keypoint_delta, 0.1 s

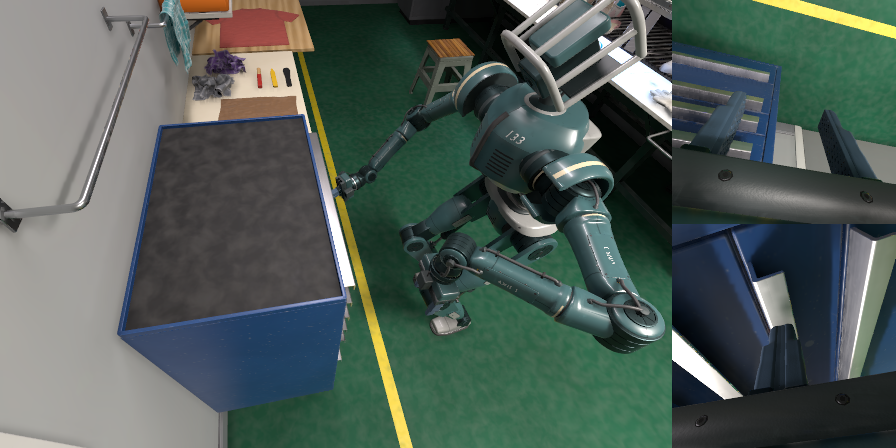R -4 999 908, -84 19 -51, 19 98 5, 0. L 258 782 385, -8 100 -1, 19 0 -98, 67. Base. Camera 1639, 3 79 62, 100 -4 0

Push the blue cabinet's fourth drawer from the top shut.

R518498510500499500499499500 L500500500507500465494500535 B500500500
